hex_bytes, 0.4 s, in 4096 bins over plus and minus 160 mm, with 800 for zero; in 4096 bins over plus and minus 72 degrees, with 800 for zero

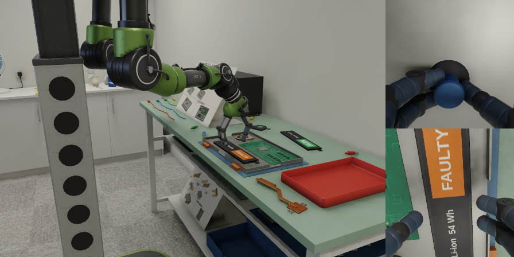R 144 364 1045, -1 100 0, -92 -1 -39, 54, tips 0 -36 145, 12 35 146, -12 35 146. L -242 210 1483, 0 100 0, -47 0 88, 12, tips 0 16 145, 12 -13 146, -12 -12 145. Base. Camera 423, 0 30 96, 100 1 0

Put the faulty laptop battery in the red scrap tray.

7FF7FF8C98068008008A9800800800800800800800800800800800800800800800FFF800800800800800800800800800800800800
